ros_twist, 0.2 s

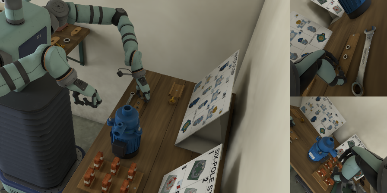R 477 -238 266, 0 -1 -100, 99 14 0, 11, tips 14 23 91, 14 56 91, 6 36 62. L 553 139 5, 1 1 -100, -87 50 0, 13, tips 14 -21 90, 15 -57 91, 5 -36 63. Base. Camera 831 -840 938, -20 72 -67, 94 33 8

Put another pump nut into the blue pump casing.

right_twist: {linear: {x: 0.000, y: 0.000, z: 0.000}, angular: {x: 0.00, y: 0.00, z: 0.00}}
right_gripper: {position: 0.011}
right_thumb: {thumb_x: 0.000, thumb_y: 0.000, thumb_z: 0.000}
right_index: {index_x: 0.000, index_y: 0.000, index_z: 0.000}
right_middle: {middle_x: 0.000, middle_y: 0.000, middle_z: 0.000}
left_twist: {linear: {x: 0.000, y: 0.000, z: 0.000}, angular: {x: 0.00, y: 0.00, z: 0.00}}
left_gripper: {position: 0.010}
left_thumb: {thumb_x: 0.002, thumb_y: -0.019, thumb_z: 0.005}
left_index: {index_x: 0.000, index_y: 0.018, index_z: 0.001}
left_middle: {middle_x: 0.000, middle_y: 0.000, middle_z: 0.000}
cmd_vel: {linear: {x: 0.000, y: 0.000}, angular: {z: 0.00}}
